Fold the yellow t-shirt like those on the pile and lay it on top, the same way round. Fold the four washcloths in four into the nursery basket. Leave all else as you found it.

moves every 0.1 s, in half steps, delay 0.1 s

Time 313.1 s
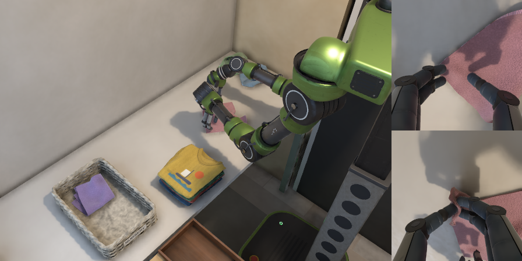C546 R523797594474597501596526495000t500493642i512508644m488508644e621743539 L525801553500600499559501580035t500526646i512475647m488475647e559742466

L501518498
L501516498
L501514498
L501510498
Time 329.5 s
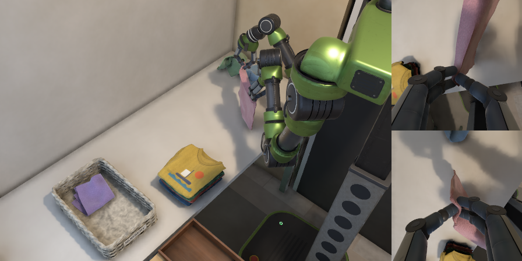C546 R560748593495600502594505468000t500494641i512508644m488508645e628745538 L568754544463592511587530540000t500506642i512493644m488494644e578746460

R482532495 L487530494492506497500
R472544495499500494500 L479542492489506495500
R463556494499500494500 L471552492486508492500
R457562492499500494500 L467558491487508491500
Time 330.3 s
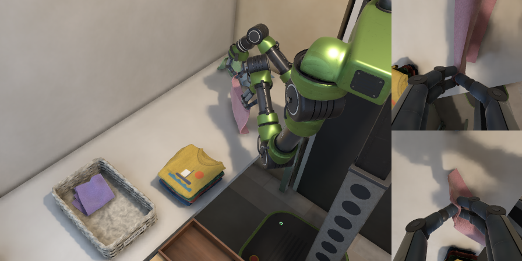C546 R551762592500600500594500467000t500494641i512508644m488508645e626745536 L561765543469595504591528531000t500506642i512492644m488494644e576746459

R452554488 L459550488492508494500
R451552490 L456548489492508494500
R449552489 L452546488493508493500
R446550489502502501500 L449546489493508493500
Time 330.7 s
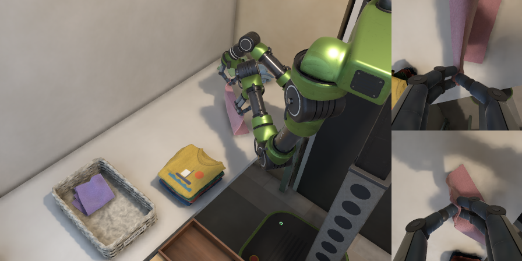C546 R544770590500600500594499467000t500494641i512508644m488508645e624745536 L555773542472596501593527526000t500506642i512492644m488494644e574746459

R444550490 L448546488496506492500
R442550489 L448546488496506492500
R442550489 L448546488496506492500
R443548487 L448544488496506492500
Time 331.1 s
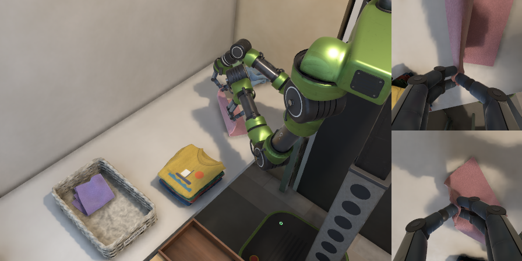C546 R535778589501600500594499466000t500494641i512508644m488508645e621744536 L547780540476597499594524523000t500506642i512492644m488494644e571746459

R442546489500502503500 L446544486496504492500
R440548487 L443544487499504492500
R438548488503500507500 L439546486499504492500
R437550485503498510500 L436546487500504490500
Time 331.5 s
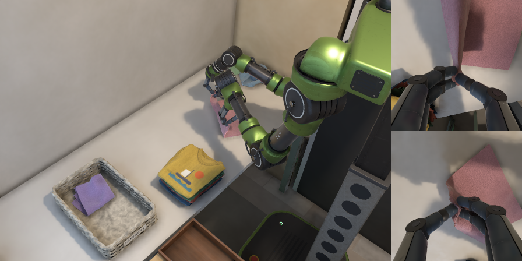C546 R526785587500600500594500466000t500494641i512508644m488508645e616742537 L539786539480598497596520520000t500506642i512492644m488494644e568746459

R437548485504496512500 L434546486500504490500
R439548486505496513500 L436546487501502488500
R440544487505496513500 L439544486501502488500
R445542488506496512500 L443542487502502487500
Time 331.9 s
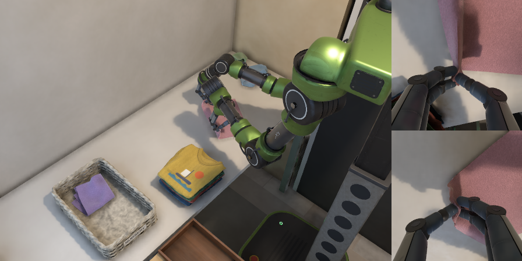C546 R516793585496600501594504467000t500494641i512508644m488508645e611740537 L530793537485599497597515518000t500506642i512492644m488494644e563744461

R454538489503498510500 L452538488502502487500
R462534491503498507500 L460532491502502487500
R472528495 L470528494501502488500
R481524496 L477524494502500490500
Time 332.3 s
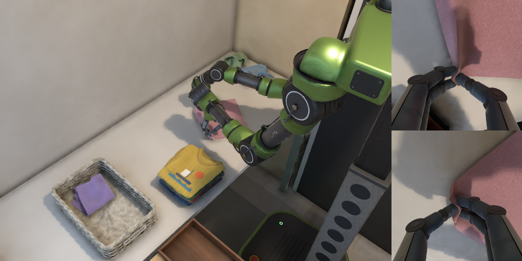C546 R508799583491600503595510469000t500494641i512508644m488508645e607737537 L522799536492600498598508517000t500506642i512492644m488494644e558742463

R487518498498500499500 L483520496502500490500
R491516499496500495500 L489518495501500491500
R496514499496500492500 L493516495501500491500
R497514500494498488500 L498516496
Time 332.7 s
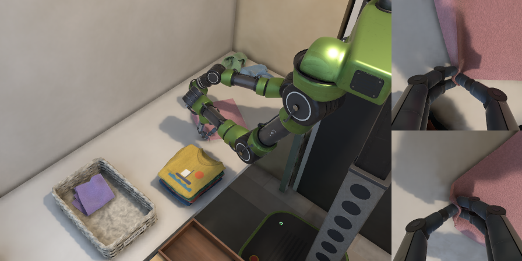C546 R506803583491600502595509469000t500494641i512508644m488508645e604735538 L519802535497600499598503517000t500506642i512492644m488494644e555741464

R500512500494498488500 L500516497
R500510500494500488500t500520488i500482491m500481491 L501514498t500479488i500517492m500516492
R499506502t500518490i500484492m500483492 L500510497501500498500t500484491i500513494m500512494
R497504500t500515493i500487494m500486494 L497506498t500486493i500512495m500511495
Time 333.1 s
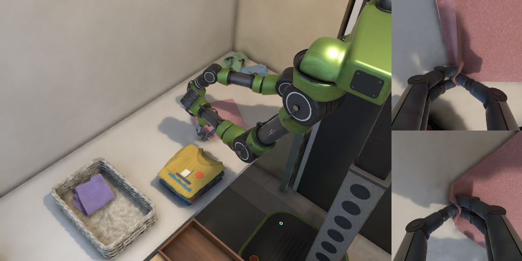C546 R505805583497600499595503470000t500494641i512508644m488508645e600732540 L518804535500600500598500517000t500506642i512492644m488494644e554740465

R496502502t500510496i500491496m500490496 L495504497t500491496i500508497m500507497
R496502502t500508497i500492497m500491497 L492504497t500502501i500499501m500498501
R493502503t500504498i500495498m500494498 L491504496t500509503i500493502m500492502
R493502503t500496501i500502500m500502500 L491504496t500511503i500492502m500490502
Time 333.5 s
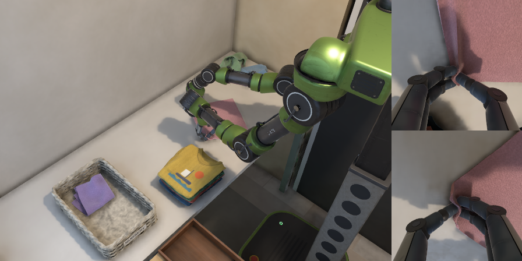C546 R505805583499600498595500469000t500493642i512509645m488509645e598730541 L518805535500600500598500517000t500507642i512492645m488493645e553740465

R493502503t500490503i500507501m500507501 L492504497t500514503i500490501m500488501
R494502501t500489503i500507501m500507501 L493504495t500513503m500493501
R496502502t500488503i500509501m500509501 L495504497t500515502i500495500m500495500
R497502500i500509502m500509501 L495506497t500515502i500496500m500496500
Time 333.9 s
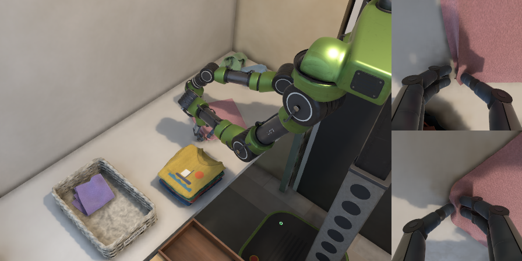C546 R503805583499600498595500469011t500486644i512513646m488514646e596729542 L516804535500600500598500517017t500516644i512482646m488482646e553740465

R497502500t500494501i500509502m500509501 L494506498t500514502i500496500
R497504500t500494500i500510501m500509500 L494506498t500514501i500495500m500495500
R497504500t500495500m500508500 L492506497
R497504500t500494500i500509500m500508500 L492506497t500512501i500495500m500495500
